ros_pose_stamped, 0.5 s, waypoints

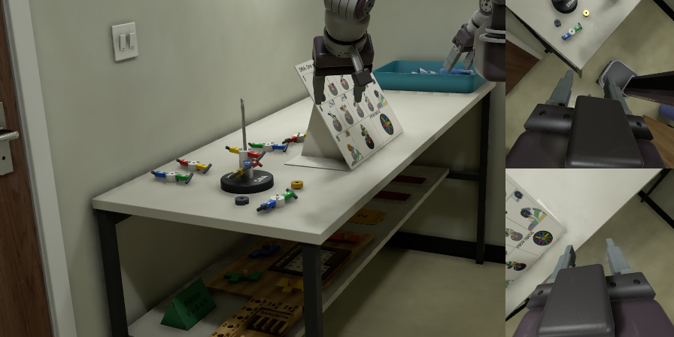R 274 -557 1006, 46 -38 -80, -63 -78 0, 60. L 345 331 1098, 28 -54 -79, -89 -45 -1, 60. Base. Camera -44 1528 1350, 41 -86 -29, -91 -41 -6
right_pose: {position: {x: 0.2738, y: -0.5569, z: 1.0058}, orientation: {x: 0.895, y: -0.317, z: 0.296, w: 0.105}}
right_gripper: {position: 0.0597}
left_pose: {position: {x: 0.3452, y: 0.3308, z: 1.0979}, orientation: {x: 0.805, y: -0.499, z: 0.274, w: 0.166}}
left_gripper: {position: 0.0598}
base: {forward: 0.0000, left: 0.0000, turn_left: 0.000}

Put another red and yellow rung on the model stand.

right_pose: {position: {x: 0.2750, y: -0.5576, z: 1.0051}, orientation: {x: 0.895, y: -0.316, z: 0.296, w: 0.106}}
left_pose: {position: {x: 0.3464, y: 0.3300, z: 1.0977}, orientation: {x: 0.805, y: -0.499, z: 0.274, w: 0.166}}
base: {forward: 0.0878, left: -0.0829, turn_left: -0.014}
